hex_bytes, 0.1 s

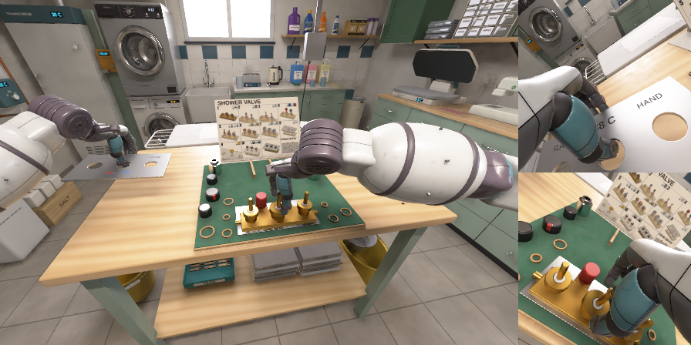R 60 381 438, -2 100 0, -27 0 96, 39, tips 21 17 153, 22 99 155, 8 54 100. L -473 336 612, -3 98 18, 17 19 -97, 50, tips 22 -23 153, 30 -93 154, 6 -93 154. Base. Head -10 33. Camera 479, 0 55 84, 100 0 0

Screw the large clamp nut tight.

7738727597FE8007D99338007D98008008288008008027E1800800800800800800B49800800800800800800800800800800800800800800
